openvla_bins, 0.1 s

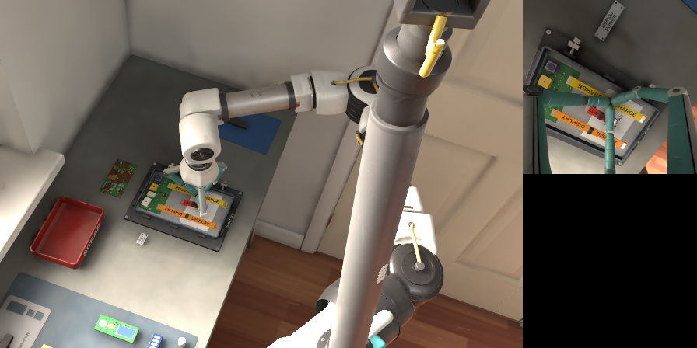R -153 59 1463, -11 44 89, 94 33 -5, 5, tips 0 -8 165, 8 5 167, -8 5 167. Camera 2037, 11 -55 -83

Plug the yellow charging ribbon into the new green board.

128 128 128 128 128 128 0 128 128 128 129 129 128 126 129 128
